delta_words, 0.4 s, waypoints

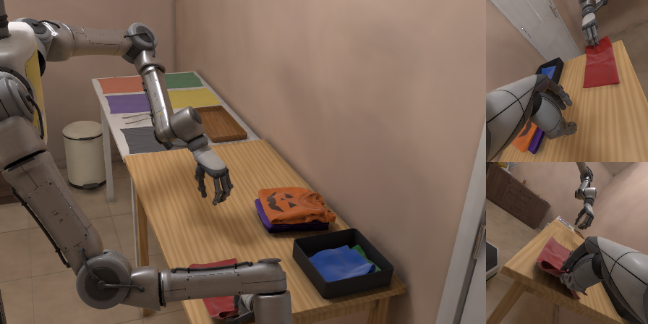R 30 924 1065, -9 92 38, -23 -39 89, 0, tips 18 46 133, 24 60 135, 6 59 134, -11 56 132. L -67 835 1453, 0 100 0, -79 0 62, 35, tips 14 -25 134, 25 -76 135, 6 -76 135, -11 -77 131. Base. Camera 1747, 2 44 90, 100 -4 0

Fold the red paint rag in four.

R left 5 up 22 away 15 tipnear 6 ccw 1 tipright 2t501515494i498490496m500496498r500499500 L right 0 tipaway 0 open 1t500500500i500500500m500500500r500500500 B500500500
